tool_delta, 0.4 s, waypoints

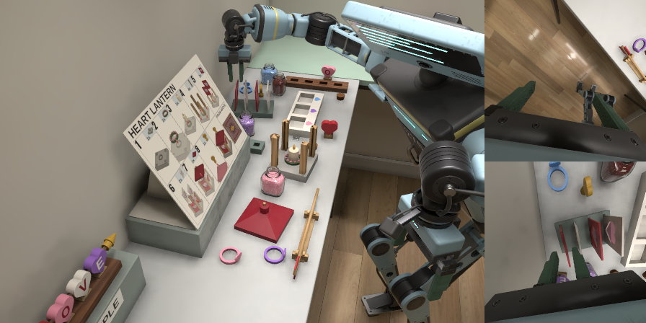R -44 752 1463, 1 100 0, 99 -1 -11, 27. L 282 621 494, 0 100 0, -22 0 97, 110. Base. Camera 889, -2 61 79, 100 3 0

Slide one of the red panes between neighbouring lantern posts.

R496494549500500500499 L500500500 B500500500
